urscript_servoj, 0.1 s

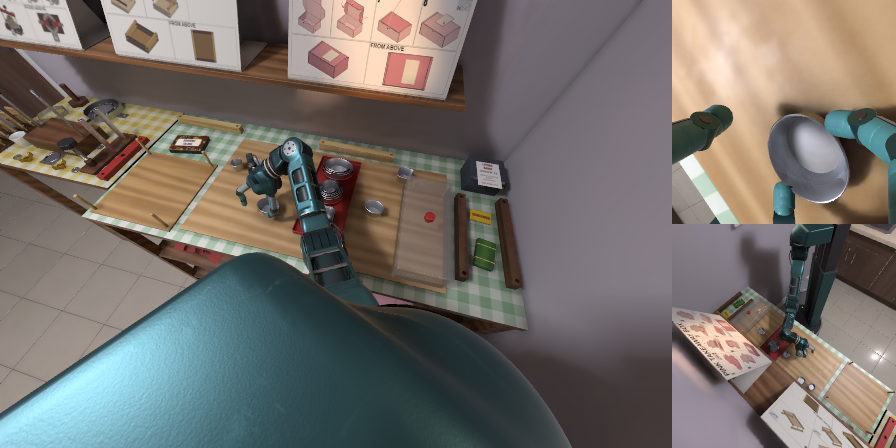R joints -64 44 67 60 -95 112, 181 545 53, -29 18 -94, 79 -50 -34, 76, tips 0 -52 153, 38 22 153, -38 22 153. Torso joints 532. Base. Head 49 59. Camera 75 51 651, 34 39 -85, 75 -66 0
servoj([-1.1233, 0.7640, 1.1764, 1.0420, -1.6577, 1.9495])
rq_move(124)
set_thumb([0.000, -0.052, 0.153])
set_index([0.038, 0.022, 0.153])
set_middle([-0.038, 0.022, 0.153])
set_torso([0.532])
set_base([0.000, 0.000, 0.0000])
set_head([0.8516, 1.0249])

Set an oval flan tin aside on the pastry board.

servoj([-1.1230, 0.7648, 1.1813, 1.0432, -1.6598, 1.9530])
rq_move(96)
set_thumb([0.000, -0.060, 0.153])
set_index([0.046, 0.026, 0.153])
set_middle([-0.046, 0.026, 0.153])
set_base([0.000, 0.000, 0.0002])
set_head([0.8498, 1.0249])
